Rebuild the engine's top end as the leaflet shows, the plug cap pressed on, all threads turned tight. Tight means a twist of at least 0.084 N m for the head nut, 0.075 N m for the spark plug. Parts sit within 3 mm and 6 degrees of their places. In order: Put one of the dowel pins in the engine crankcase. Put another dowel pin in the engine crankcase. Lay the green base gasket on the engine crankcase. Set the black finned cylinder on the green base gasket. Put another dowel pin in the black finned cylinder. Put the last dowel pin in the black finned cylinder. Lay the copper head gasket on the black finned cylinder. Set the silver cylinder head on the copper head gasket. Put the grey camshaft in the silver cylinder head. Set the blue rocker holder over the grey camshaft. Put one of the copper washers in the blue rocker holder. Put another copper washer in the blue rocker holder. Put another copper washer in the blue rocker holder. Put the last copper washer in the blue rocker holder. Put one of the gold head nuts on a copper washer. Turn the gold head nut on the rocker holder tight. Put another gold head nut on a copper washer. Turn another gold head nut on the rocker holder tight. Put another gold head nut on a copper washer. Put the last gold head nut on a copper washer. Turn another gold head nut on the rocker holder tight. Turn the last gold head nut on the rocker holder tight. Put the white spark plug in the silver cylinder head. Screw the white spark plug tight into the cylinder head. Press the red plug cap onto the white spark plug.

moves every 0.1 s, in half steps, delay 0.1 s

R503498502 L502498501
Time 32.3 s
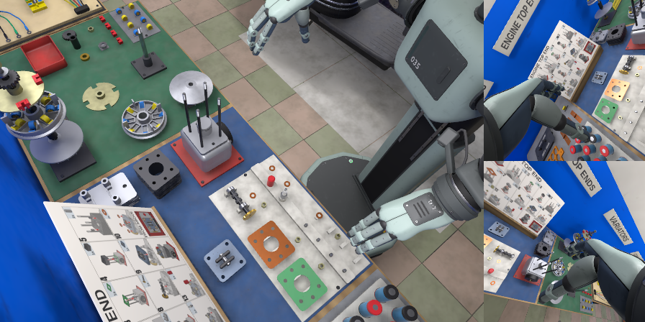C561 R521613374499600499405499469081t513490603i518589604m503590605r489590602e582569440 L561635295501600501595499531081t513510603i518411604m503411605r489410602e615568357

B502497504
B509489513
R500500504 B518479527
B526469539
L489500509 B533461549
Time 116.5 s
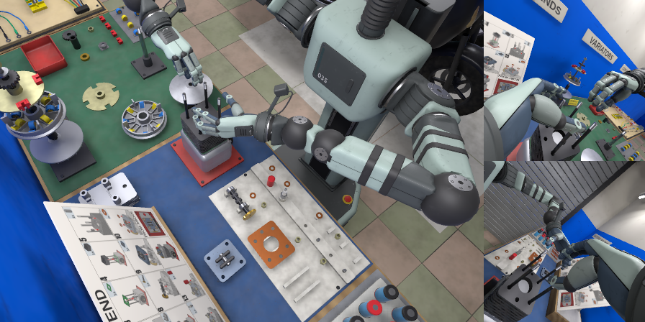C561 R476650386529590466552456427037t513515604i520564605m506564606r492535550e482628482 L489655371442518580581500559069t513500605i517419607m503419605r490415602e595638309

Rm499501500r500499504 Lm500499500
Rr500499503
Ri500501500 Li500498499
Rt500496501i499506501m500493496
Rt499488501i496514501m499481486
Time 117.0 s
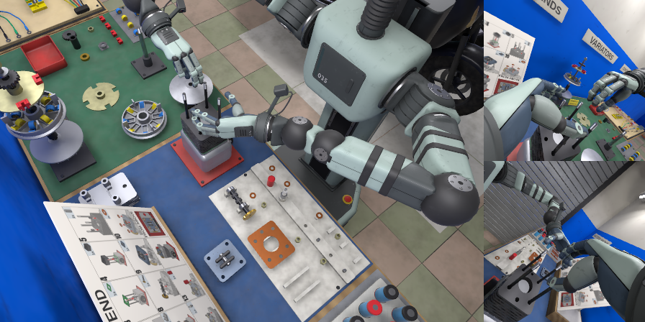C561 R476650386529590466552456427040t513513604i520566605m505565606r492534555e482628482 L489655371442518580581500559076t513505604i517416606m503416605r489415602e595638309

Rt500481500i495517500m499474470r500500501
Rt500481498i495515498m500479466
Ri496510498m501491473
hold
Rm501500494
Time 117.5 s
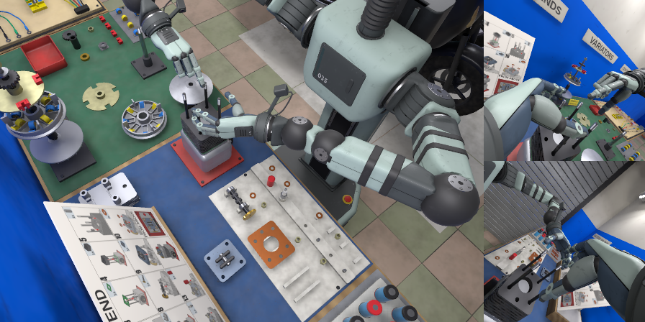C561 R476650386529590466552456427059t513491604i514588604m505537566r492534556e482628482 L489655371442518580581500559075t513505604i517418606m503416605r489415602e595638309

hold
Lt500503500i500496499m500497500r500498500
Lt500506499i500493498m500494500r500494500
Lt500508497i500489496m500491498r500491498
Lt500510495i500490495m500489496r500490496
Li500491495r500492496
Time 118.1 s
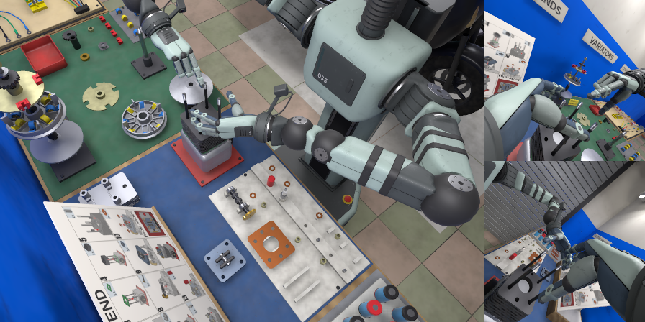C561 R476650386529590466552456427060t513489603i513587605m506537563r492534556e482628482 L489655371442518580581500559081t513510603i517411604m503411605r489410602e595638309

Li500494496r500495497
Li500495497m500498499
Li500496497
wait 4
Li501497498
Li501497498
Li501497498
Li500497498
Li500497498
Li500497498
